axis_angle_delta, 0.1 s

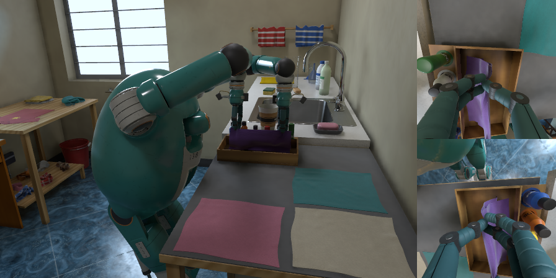R 237 212 115, 0 -15 -99, -5 99 -15, 0, tips 0 -6 143, 12 5 145, -12 0 146. L 419 230 107, 1 -14 -99, 5 -99 14, 0, tips 0 1 143, 12 -9 145, -12 -11 145. Base. Camera 516 -1001 524, -29 89 -35, 95 30 -4

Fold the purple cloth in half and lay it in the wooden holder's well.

right position: 0.0 -0.2 1.4; rotation: 1.00 -0.06 0.00 1.5; gripper: 0.0; thumb: 0.0 1.3 -0.7; index: 0.0 -0.9 -0.4; middle: 0.0 -1.2 -0.7
left position: 0.1 -0.4 1.3; rotation: 0.99 0.17 -0.01 1.5; thumb: 0.0 -1.3 -0.7; index: 0.0 1.1 -0.5; middle: 0.0 1.1 -0.5
base: 0.0 0.0 0.0
